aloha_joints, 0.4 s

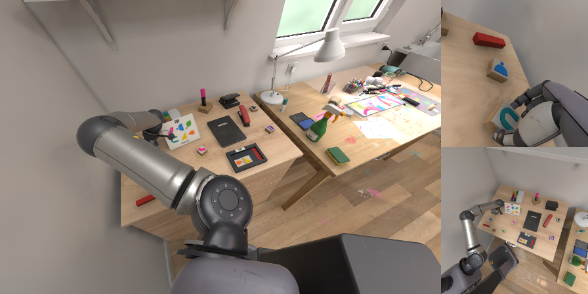R joints 107 15 -55 83 -95 86 29, 416 -410 840, 0 0 -100, 52 86 0, 22, tips 13 14 104, 13 61 105, 5 37 59, -8 34 52. Torso joints 742. Base. Head -83 52. Camera 61 -78 1408, 7 -61 -79, -99 -12 0
[1.863, 0.267, -0.956, 1.445, -1.651, 1.507, 0.508, 0.27, 0.013, 0.014, 0.104, 0.013, 0.061, 0.105, 0.005, 0.037, 0.059, -0.008, 0.034, 0.052, 0.742, 0.000, 0.000, 0.000, -1.451, 0.902]

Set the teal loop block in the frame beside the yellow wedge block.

[1.976, 0.295, -1.121, 1.634, -1.869, 1.650, 0.166, 0.09, 0.014, 0.033, 0.100, 0.015, 0.044, 0.100, 0.005, 0.037, 0.056, -0.008, 0.034, 0.049, 0.743, 0.000, 0.000, 0.000, -1.451, 0.902]
